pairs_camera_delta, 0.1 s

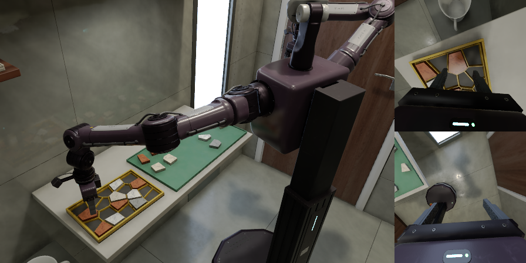R 467 -316 1549, -3 83 56, 82 -29 48, 110. L -374 256 1128, -3 83 56, -45 -51 73, 61. Base. Camera 908, 3 -83 -56

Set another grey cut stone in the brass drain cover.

R: position x=+0 y=+0 z=+0 rotation rx=+0.0 ry=-0.1 rz=+0.1 | L: position x=+20 y=-22 z=+22 rotation rx=-0.1 ry=+1.7 rz=+1.1 grip=+1 | base forward=+0 left=+0 turn_left=+0.0
